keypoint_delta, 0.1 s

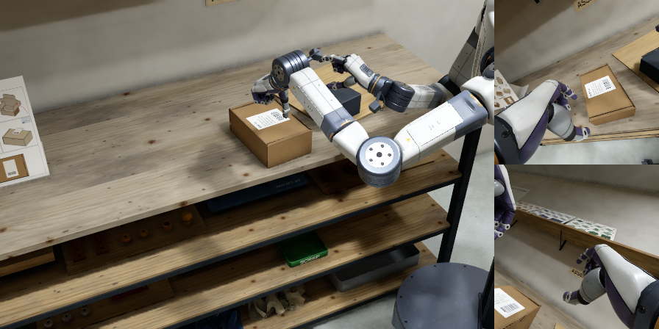R 206 888 1595, -79 37 49, -30 -93 22, 46, tips 15 5 125, 15 88 125, 7 44 75, -10 40 66, -22 39 59. L 48 901 1437, 10 98 14, 63 5 -78, 45, tips 15 -6 124, 15 -88 125, 6 -43 74, -10 -40 66, -21 -39 60. Base. Camera 1121, -2 61 79, 100 3 0

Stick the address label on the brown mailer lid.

done
